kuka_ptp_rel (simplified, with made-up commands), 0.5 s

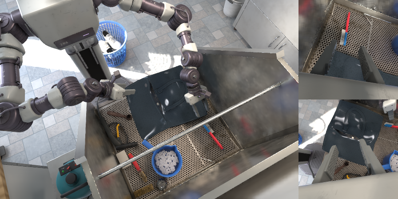R joints 83 20 -80 113 -58 -1 -119, 414 125 290, -6 67 -74, 87 40 28, 52. L joints 35 58 -46 87 -29 -33 -97, 643 428 125, 73 6 -68, 7 -100 -2, 53. Torso joints 839. Camera 811 48 1142, -34 15 -93, 45 89 -2

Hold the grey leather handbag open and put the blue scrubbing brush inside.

R: PTP_REL {A1 -0.75, A2 -1.78, A3 -1.07, A4 -0.87, A5 0.27, A6 -1.53, A7 -1.41}
L: PTP_REL {A1 6.15, A2 -10.19, A3 -3.13, A4 -22.22, A5 4.25, A6 8.11, A7 -9.68}
L: GRIP(50.3)
